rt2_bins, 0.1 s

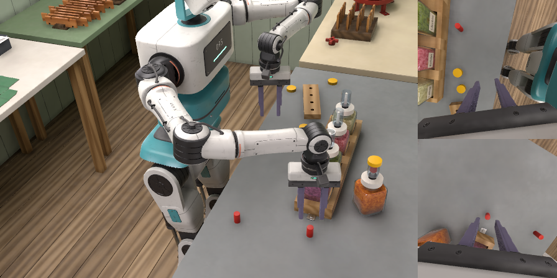R 530 -304 84, 0 0 -100, -95 -32 0, 44. L 280 90 109, 0 0 -100, -95 -32 0, 44. Base. Camera 744 -1269 1096, -37 71 -61, 91 41 -8

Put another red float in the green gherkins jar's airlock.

0 128 128 123 128 128 128 168 128 128 128 128 128 128 168 128 128 128
